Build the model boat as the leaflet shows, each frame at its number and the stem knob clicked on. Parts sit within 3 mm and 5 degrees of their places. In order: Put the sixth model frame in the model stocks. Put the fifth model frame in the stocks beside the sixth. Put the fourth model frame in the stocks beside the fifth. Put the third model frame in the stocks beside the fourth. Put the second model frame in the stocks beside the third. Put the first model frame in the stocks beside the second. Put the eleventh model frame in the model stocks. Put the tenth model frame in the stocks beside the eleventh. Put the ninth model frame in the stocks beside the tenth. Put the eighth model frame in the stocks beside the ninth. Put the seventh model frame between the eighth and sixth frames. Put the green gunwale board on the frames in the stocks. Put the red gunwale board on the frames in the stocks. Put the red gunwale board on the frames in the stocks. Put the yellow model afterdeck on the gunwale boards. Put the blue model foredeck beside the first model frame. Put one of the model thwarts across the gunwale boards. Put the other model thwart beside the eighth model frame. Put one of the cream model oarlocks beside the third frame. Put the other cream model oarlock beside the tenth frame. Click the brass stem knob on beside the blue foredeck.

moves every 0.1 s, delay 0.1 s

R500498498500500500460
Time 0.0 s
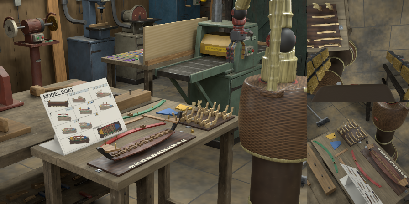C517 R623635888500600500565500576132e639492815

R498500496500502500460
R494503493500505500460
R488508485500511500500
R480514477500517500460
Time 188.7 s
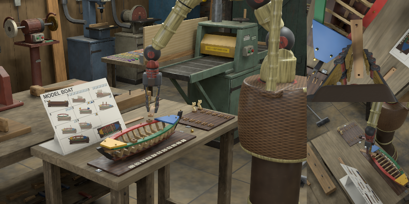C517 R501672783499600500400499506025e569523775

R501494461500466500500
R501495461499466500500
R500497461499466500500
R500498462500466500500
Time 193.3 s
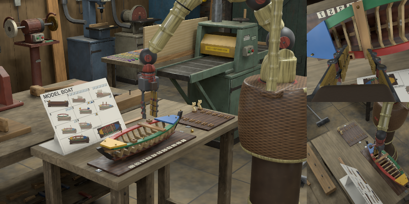C517 R496673766500600500419500441044e566524765

R487507550501526500500
R487508549501526501500
R486509549501526501500
R486510549501525501500
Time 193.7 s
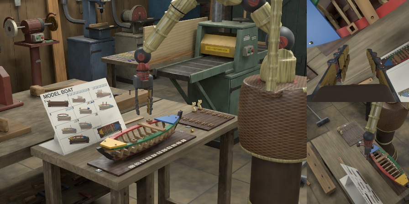C517 R489676788500600499403500476044e562531777

R486511549501525501500
R486511549501526501500
R487513549500526500500
R486514548500525501500
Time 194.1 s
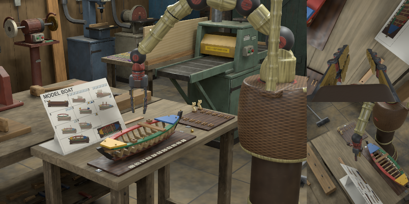C517 R483682809500600500401500514044e558540789

R486515548501524501500
R487517547501524501500
R488520544501523501500
R491522535501519501500
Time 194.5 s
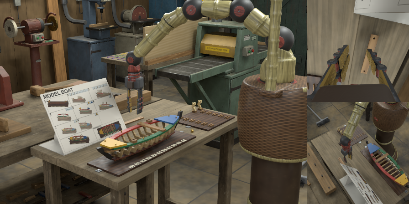C517 R477689830500600499413501549044e554554801

R494522524501513501500
R498518512501506501500
R501512503
R501503499501500501500
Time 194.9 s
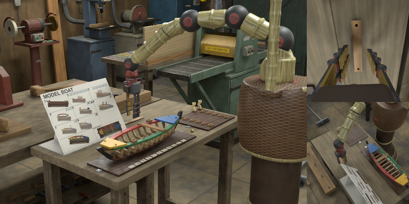C517 R473699842500600499425501566044e553568807

hold
hold
hold
R502503499
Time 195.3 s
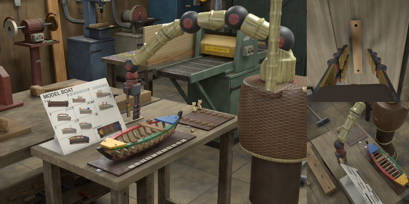C517 R473700842500600500425500567044e552569807

R503508499
R503511499
R502509500
R501504500
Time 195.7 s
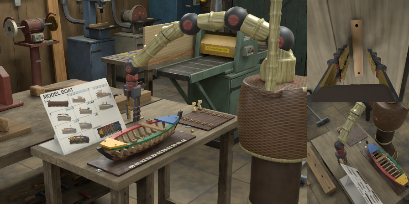C517 R474704841500600500425500566044e552572807

hold
hold
R502498500500500500472
hold
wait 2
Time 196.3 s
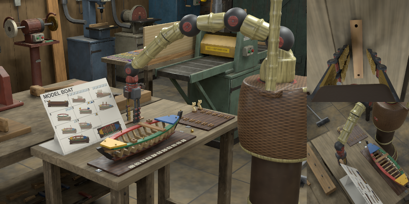C517 R473705841500600500425500566044e552573807

hold
hold
hold
hold
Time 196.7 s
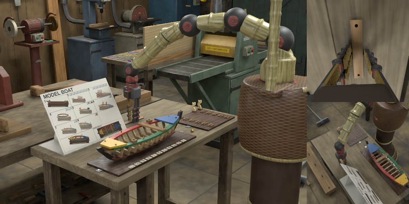C517 R473706841500600500425500566027e552573807

hold
hold
R502497500
R502492500
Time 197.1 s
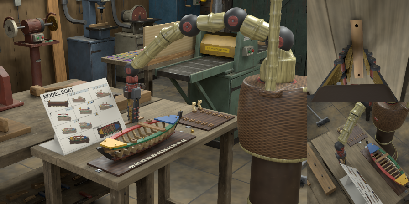C517 R473706841500600500425500566025e552573807

R502484499
R504473495500498500500
R507464488500495500500
R512461476500490500500
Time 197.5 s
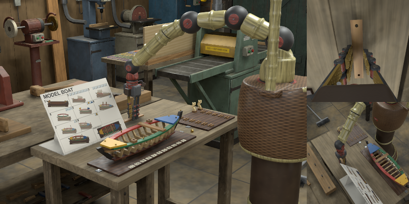C517 R474700841499600500425499566025e553567806

R516463466499486499500
R519470459499484499500
R518476456500482499500
R516480455500481499500
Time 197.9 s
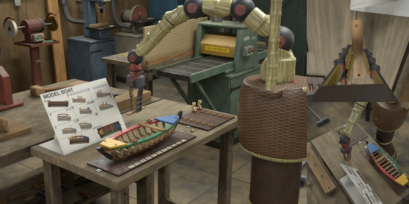C517 R479685827499600500414499551025e557548799

R514482455499481499500
R514485455499482499500
R512486454499482500500
R510487454499481500500
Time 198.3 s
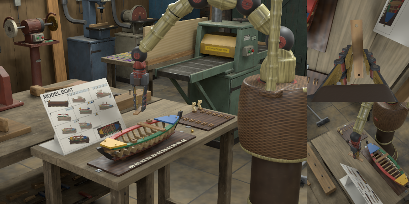C517 R485678808499600500403499525025e560536788

R509488454500481499500
R506489454500482499500
R504490454499482500500
R503491454499482500500
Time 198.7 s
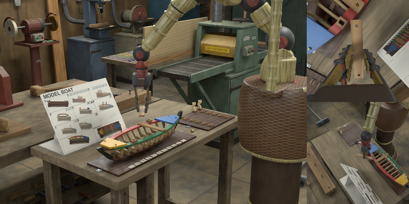C517 R488674787500600501400500497025e562530776

R502490455499482500500
R500490454500481500500
R498491454500481500500
R496492454499482500500
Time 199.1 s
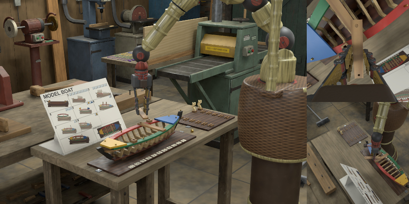C517 R488671767500600501405500470025e563527765

R494493454499482500500
R492494454499482500500
R490496453499482500500
R490500454499482500500
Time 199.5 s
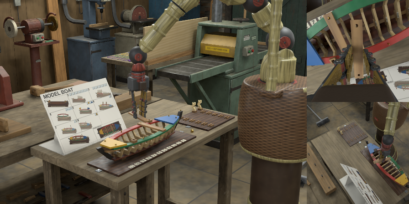C517 R485668747500600500416500445025e562527755

R489503456500482500500
R490509464500485501500
R492515474499490501500
R497516488499495501500
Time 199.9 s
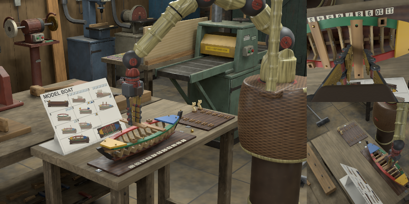C517 R479670728500600501433501426025e559533744

R500512497
R502505501
hold
R502498500
